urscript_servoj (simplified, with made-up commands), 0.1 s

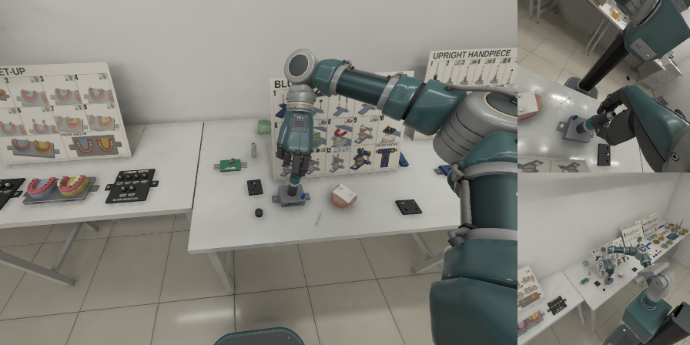R joints 97 39 -97 83 131 -108 -117, 469 -140 136, -5 3 -100, -97 23 5, 17, tips 14 30 124, 24 62 125, 6 62 125, -10 42 56, -22 42 51. Torso joints 560. Base. Head -6 49. Camera 132 -10 518, 65 -6 -75, -10 -100 0
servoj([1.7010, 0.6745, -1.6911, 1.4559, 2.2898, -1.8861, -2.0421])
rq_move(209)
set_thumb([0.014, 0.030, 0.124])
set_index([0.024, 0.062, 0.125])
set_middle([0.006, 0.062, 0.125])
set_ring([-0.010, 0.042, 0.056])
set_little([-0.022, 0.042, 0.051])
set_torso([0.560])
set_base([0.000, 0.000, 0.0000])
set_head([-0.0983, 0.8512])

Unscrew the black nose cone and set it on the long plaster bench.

servoj([1.7720, 0.5873, -1.8005, 1.4529, 2.2391, -1.9780, -2.3145])
rq_move(246)
set_thumb([0.014, 0.032, 0.123])
set_middle([0.006, 0.061, 0.124])
set_little([-0.021, 0.042, 0.051])
set_base([0.000, 0.000, -0.0001])
